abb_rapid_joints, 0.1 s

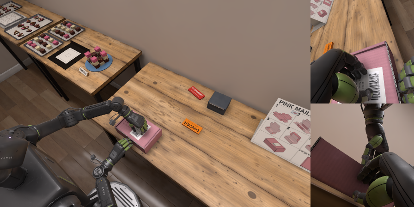R joints 3 10 -66 93 -90 -66 99, 406 26 838, 84 2 -54, 54 -2 84, 22, tips 15 28 125, 21 65 125, 4 65 125, -12 67 122, -27 68 110. L joints 48 18 -50 85 66 -72 -24, 490 -2 890, -7 -3 -100, -32 95 -1, 29, tips 16 -25 125, 22 -70 126, 4 -68 125, -13 -70 122, -28 -72 110. Torso joints 457. Base. Camera 204 -459 1842, 42 43 -80, 63 -77 -8
T_ROB_R: MoveAbsJ [2.9,9.6,-66.0,92.8,-89.9,-66.1,98.6], vmax, fine, tool0;
T_ROB_R: g_MoveTo 21.6;
T_ROB_R: Set_thumb [15.0,28.0,124.8];
T_ROB_R: Set_index [20.7,64.6,125.4];
T_ROB_R: Set_middle [4.1,64.7,125.2];
T_ROB_R: Set_ring [-12.1,66.5,122.1];
T_ROB_R: Set_little [-27.2,68.2,109.6];
T_ROB_L: MoveAbsJ [48.0,18.3,-50.0,84.9,66.1,-72.4,-24.0], vmax, fine, tool0;
T_ROB_L: g_MoveTo 29.3;
T_ROB_L: Set_thumb [16.0,-24.8,124.8];
T_ROB_L: Set_index [21.6,-70.0,126.1];
T_ROB_L: Set_middle [3.8,-68.2,124.6];
T_ROB_L: Set_ring [-12.8,-70.1,121.6];
T_ROB_L: Set_little [-27.6,-72.1,109.5];
Set_torso [457.3];
Set_base [0.0,0.0,0.0];

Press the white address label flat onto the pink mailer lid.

T_ROB_R: MoveAbsJ [2.7,9.7,-65.9,93.2,-89.9,-66.2,98.3], vmax, fine, tool0;
T_ROB_R: g_MoveTo 26.1;
T_ROB_R: Set_thumb [15.0,28.3,124.3];
T_ROB_R: Set_index [21.7,68.4,126.3];
T_ROB_R: Set_middle [4.0,70.0,126.6];
T_ROB_R: Set_little [-27.1,68.3,109.7];
T_ROB_L: MoveAbsJ [46.2,19.3,-50.9,87.8,65.5,-73.5,-21.8], vmax, fine, tool0;
T_ROB_L: g_MoveTo 34.6;
T_ROB_L: Set_thumb [17.4,-23.6,125.3];
T_ROB_L: Set_index [20.9,-70.0,125.3];
T_ROB_L: Set_middle [4.6,-74.1,128.5];
T_ROB_L: Set_little [-27.6,-71.9,109.5];
Set_base [0.1,0.0,0.0];
